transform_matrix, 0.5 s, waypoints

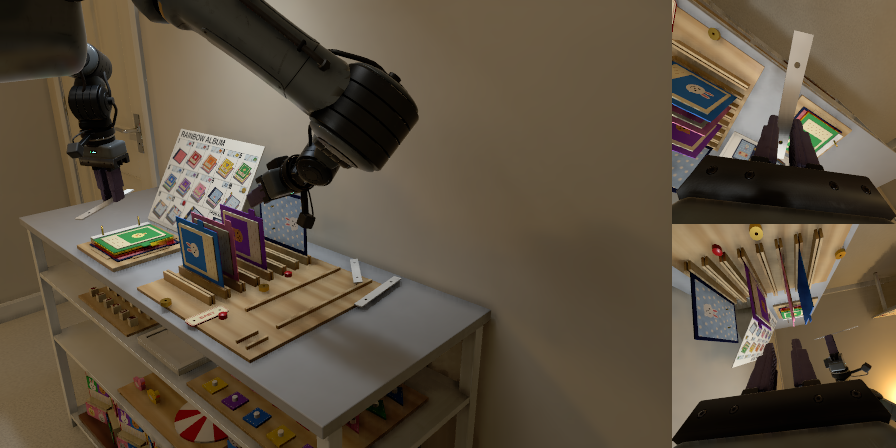R 416 -194 235, 36 79 -50, -91 42 0, 23. L 406 172 211, 10 0 -99, 1 100 0, 19. Base. Camera -515 -703 555, 88 33 -34, 34 -94 -1
right matrix: -0.208 -0.909 0.361 0.416 -0.453 0.417 0.788 -0.194 -0.867 0.000 -0.499 0.235; gripper: 0.023
left matrix: -0.995 0.006 0.102 0.406 0.006 1.000 0.003 0.172 -0.102 0.003 -0.995 0.211; gripper: 0.019
base: 0.000 0.000 0.000

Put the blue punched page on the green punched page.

right matrix: -0.187 -0.927 0.325 0.377 -0.460 0.375 0.805 -0.139 -0.868 0.001 -0.497 0.164
left matrix: -0.995 0.006 0.102 0.406 0.006 1.000 0.002 0.172 -0.102 0.003 -0.995 0.211; gripper: 0.015
